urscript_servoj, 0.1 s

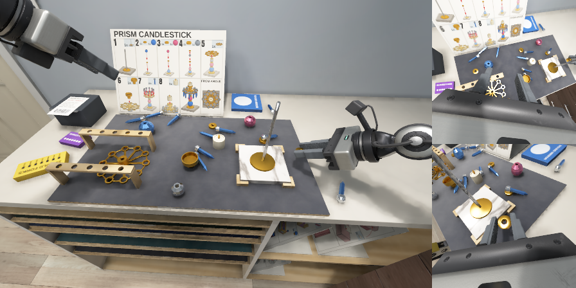R joints 100 73 -121 114 -67 21 -35, 469 -208 67, 47 63 -61, 80 -60 0, 28. L joints 126 72 -103 115 -81 66 16, 470 256 271, 57 -31 -76, -48 -88 0, 50. Torso joints 334. Base. Head 3 44. Camera 122 5 411, 72 4 -69, 6 -100 0
servoj([1.7525, 1.2713, -2.1058, 1.9817, -1.1656, 0.3625, -0.6134]) # right
rq_move(191) # right
servoj([2.2046, 1.2589, -1.7960, 2.0051, -1.4182, 1.1528, 0.2848]) # left
rq_move(138) # left
set_torso([0.334])
set_base([0.000, 0.000, 0.0000])
set_head([0.0576, 0.7662])

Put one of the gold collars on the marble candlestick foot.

servoj([1.8971, 1.2524, -2.0826, 1.9993, -1.0628, 0.5124, -0.6354]) # right
rq_move(214) # right
servoj([2.2057, 1.2587, -1.7952, 2.0041, -1.4168, 1.1545, 0.2842]) # left
set_base([0.000, 0.000, 0.0001])
set_head([0.0566, 0.7664])
